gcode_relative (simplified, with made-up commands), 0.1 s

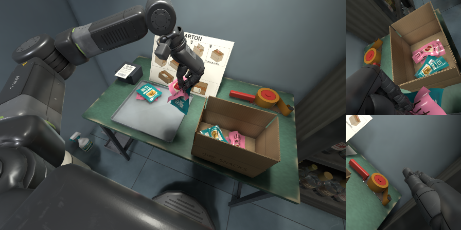R 426 -362 1041, 27 7 -96, 93 25 28, 30, tips 56 104 75, 27 144 97, 4 154 102, -17 145 98, -40 123 85. L 427 132 1047, -4 16 -99, -32 93 17, 0, tips 9 -34 125, 20 -45 124, 3 -50 127, -13 -47 122, -28 -49 109. Base. Head 22 53. Camera 71 28 1400, 54 23 -81, 38 -92 -1

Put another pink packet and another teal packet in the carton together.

T1 G91 G1 X0.0 Y0.0 Z0.0 A0.0 B0.0 C0.0 S29.7
T2 G91 G1 X0.9 Y-22.7 Z1.3 A-0.2 B0.0 C-2.0 S0.2
